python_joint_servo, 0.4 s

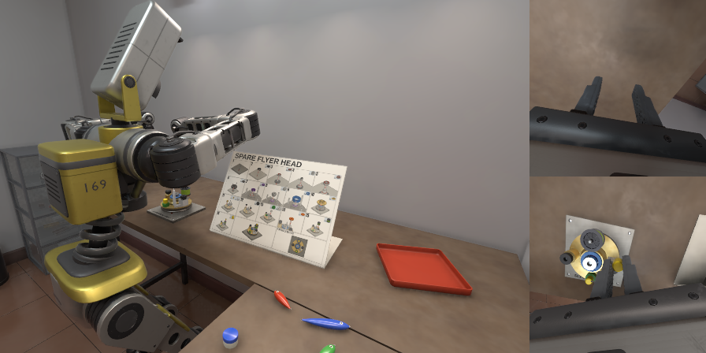R joints 101 -8 -93 92 -88 82 72, 338 142 145, 15 7 -99, 48 -88 1, 15. L joints 98 86 -91 91 -90 97 -161, 380 514 147, 0 1 -100, -24 97 1, 46. Torso joints 362. Base. Camera -273 -723 453, 75 60 -28, 63 -78 1
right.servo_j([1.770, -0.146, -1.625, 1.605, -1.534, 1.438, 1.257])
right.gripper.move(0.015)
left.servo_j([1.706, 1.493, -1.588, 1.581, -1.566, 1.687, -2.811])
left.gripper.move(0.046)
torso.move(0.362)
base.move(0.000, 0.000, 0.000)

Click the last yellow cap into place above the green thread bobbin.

right.servo_j([1.754, -0.275, -1.630, 1.424, -1.540, 1.431, 1.203])
right.gripper.move(0.000)
left.servo_j([1.706, 1.493, -1.588, 1.580, -1.565, 1.687, -2.812])
